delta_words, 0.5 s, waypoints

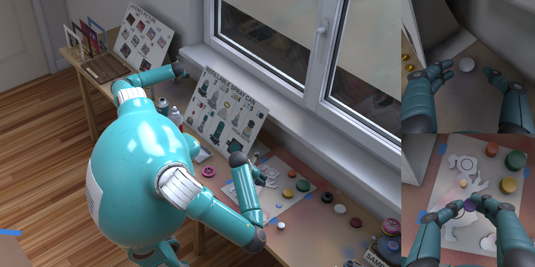R 215 1496 1348, 39 85 37, 80 -11 -59, 15, tips 0 -16 145, 12 12 144, -12 21 147. L -141 1493 2073, -6 67 74, 99 14 -4, 54, tips 0 36 146, 12 -35 147, -12 -35 147. Base. Camera 1562, -1 68 74, 100 1 0

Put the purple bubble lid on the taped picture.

R right 63 down 4 near 79 cw 4 tipright 3 close 15t500507498i500499500m500489497 L right 0 tipaway 0 open 1t500500500i500500500m500500500 B500500500
